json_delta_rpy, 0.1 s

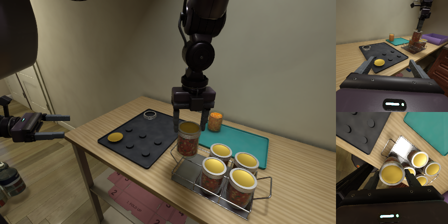R 93 -466 206, 0 0 -100, -10 -100 0, 71. L 248 -62 156, 12 -98 -17, -99 -12 0, 100. Base. Camera -285 -307 476, 85 -20 -48, -22 -98 3

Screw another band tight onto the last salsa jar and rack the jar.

{"right": {"position": {"x": -1.8, "y": -0.8, "z": -10.3}, "rotation": {"roll": 0.1, "pitch": 0.3, "yaw": 1.6}, "grip": 0.58}, "left": {"position": {"x": 0.3, "y": -0.5, "z": -0.1}}}
